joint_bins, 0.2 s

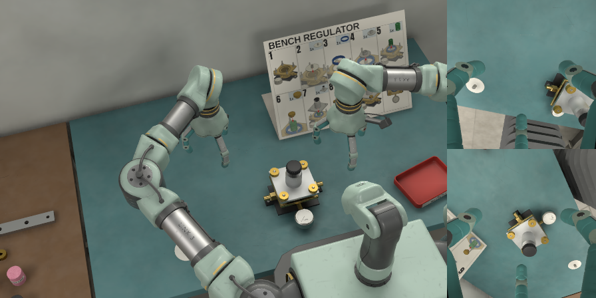R joints 106 30 -81 108 -117 127 101, 432 -111 244, 0 0 -100, -43 90 0, 111, tips 0 -64 147, 55 32 147, -55 32 147. L joints 102 32 -89 81 -124 122 -37, 565 193 195, 0 0 -100, 71 -70 0, 105, tips 0 61 146, 52 -30 147, -52 -30 147. Torso joints 297. Base. Camera -473 340 1523, 61 -10 -79, -26 -96 -7

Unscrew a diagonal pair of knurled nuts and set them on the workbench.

125 124 127 128 128 123 119 128 128 142 127 112 119 127 144 119 127 125 122 133 130 124 131 159 179 128 126 128 126 130 127 130 130 127 128 128 128 128
